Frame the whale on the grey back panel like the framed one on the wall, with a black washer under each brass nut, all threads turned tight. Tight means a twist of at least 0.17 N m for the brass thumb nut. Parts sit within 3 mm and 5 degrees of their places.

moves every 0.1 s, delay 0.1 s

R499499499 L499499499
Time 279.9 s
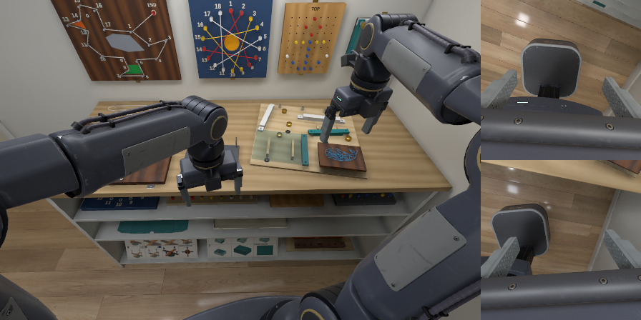C547 R562598362500600500596500528110e563537284 L480620332500600500596500528110e437538271 E484547

B502498500
B509492501
L500500499 B518483501
B528474502
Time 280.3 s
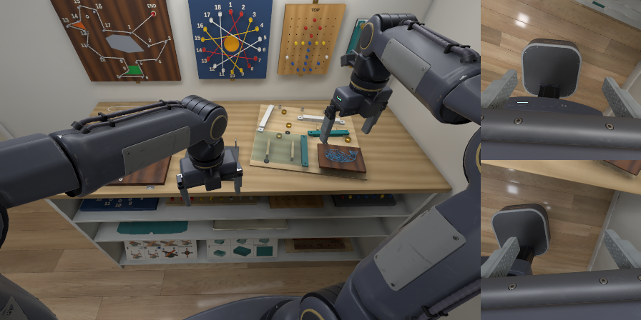C547 R562597363500600500596500528110e564537286 L480620333500600500596500528110e437538273 E484547

B535468503
B543462504
B547458503
B550455503
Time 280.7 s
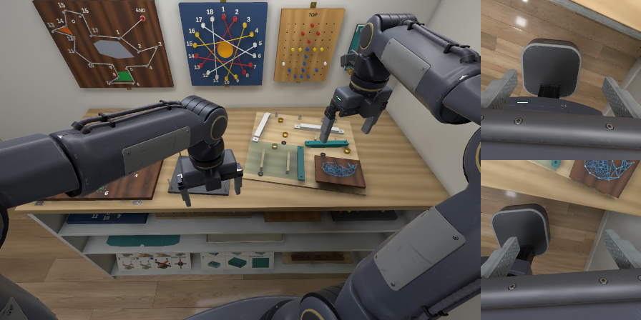C547 R562597363500600500596500528110e563537285 L480620333500600500596500528110e437538272 E484547

B550454504
R500499498 B549455504
B547457504
B541463503
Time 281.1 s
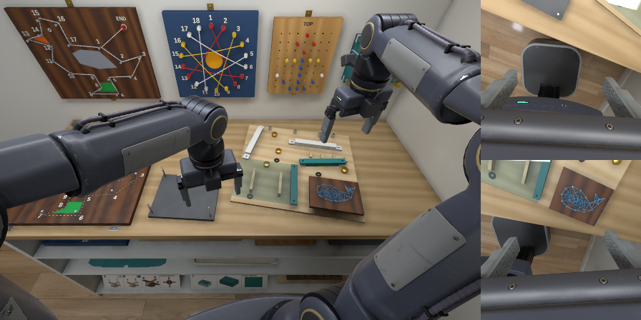C547 R562598362500600499596500528110e563537283 L480620332500600500596500528110e436538271 E484547

B536468503
B529473502
B519482501
B510490501
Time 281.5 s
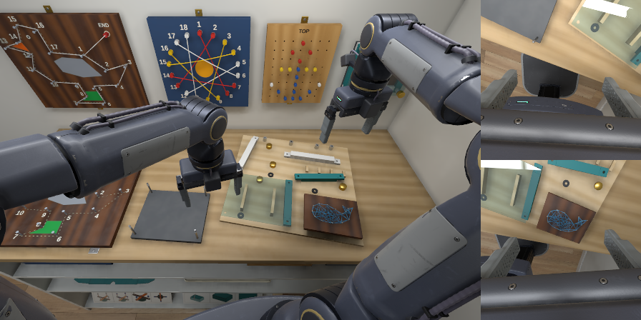C547 R562598362500600499596500528110e563537283 L480620332500600500596500528110e436538270 E484547

hold
hold
hold
hold
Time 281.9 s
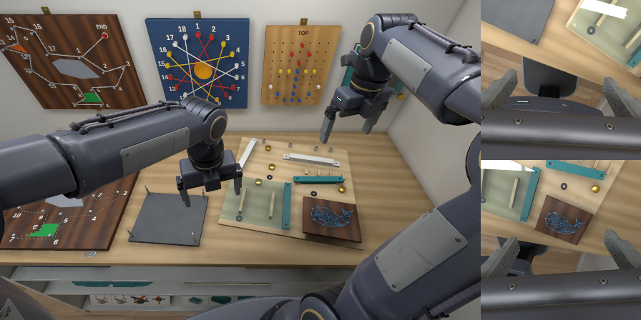C547 R562597362500600500596500528110e563537284 L480620332500600500596500528110e437538271 E484547

hold
hold
hold
R501503497500498500460 L503502500500504500460
R504509495500495500460 L508504501500508500460
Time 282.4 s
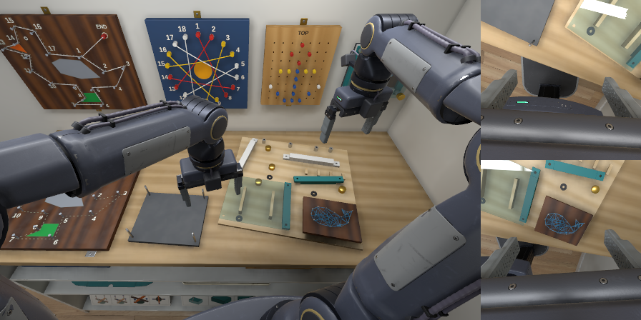C547 R562598362500600500596500528110e563537284 L480620332500600500596500528110e437538272 E484547

R510518491500490500460 L516509503500516500460
R515526487500485500500 L523512505500522500500
R520534483501481500460 L527515506500526500460
R522539481501478500460 L529516507500528499460
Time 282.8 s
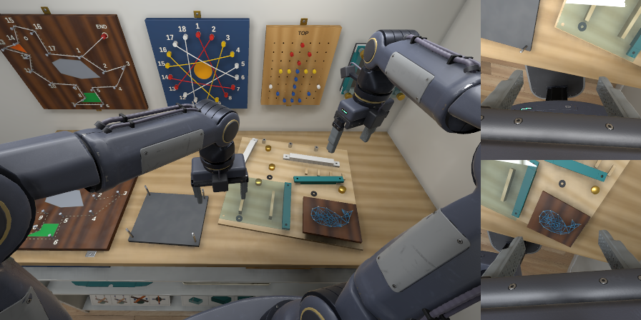C547 R567606359500600499590500544081e565537281 L488624334500600499600501503081e442541278 E484547

R524543480500476500467 L530517507501530499467
R523542481500476500500 L529517507501529499500
R523542480500476500500 L528516506500529500500
R524543479501475500500 L529516507500529500500
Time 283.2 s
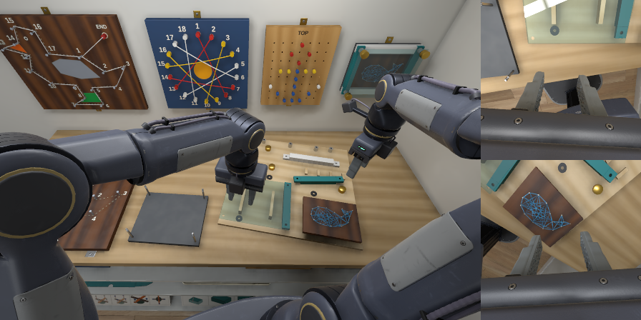C547 R576624351499600500571501571040e565537279 L500632338500600500593500462040e448547287 E484547

R524544480501475499500 L530517507500529500500
R524543480500475499500 L530517507501529499500
R523542481500476500500 L529516506501529499500
R522542481500477500500 L529516507500529500500
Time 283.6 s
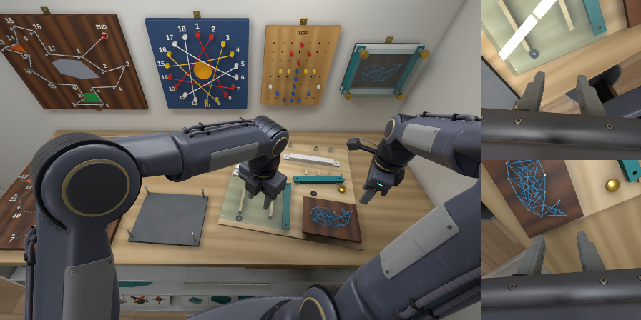C547 R586643343500600500542501591040e566538285 L512639341500600500569500428040e456554296 E484547

R518541485501482500500 L530516507500529500500
R512537490501488499500 L530517507500529499500
R505526495500494499500 L528516507501529499500
R500516497 L528516506501529500500
